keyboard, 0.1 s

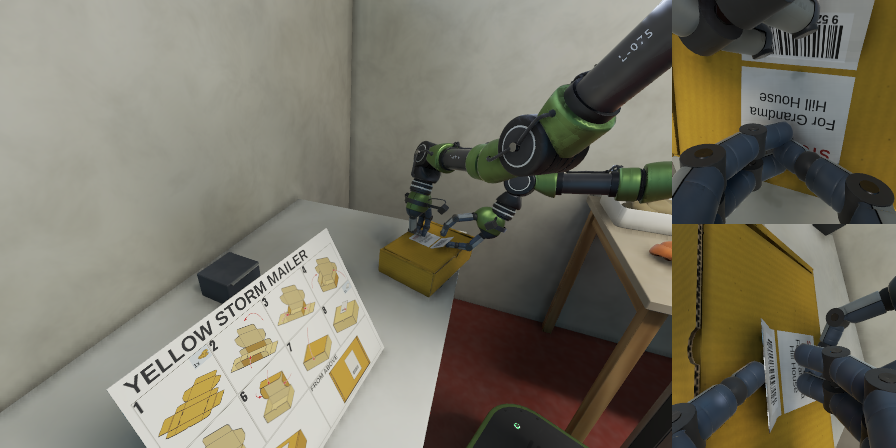R 326 474 790, -86 50 13, -41 -82 40, 20, tips 0 -21 146, 12 16 147, -12 16 147. L 257 487 845, 19 96 20, -67 28 -69, 0, tips 0 1 143, 12 -3 146, -12 -3 146. Base. Camera 582, 0 48 88, 100 0 0

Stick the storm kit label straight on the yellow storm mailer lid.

R> d2
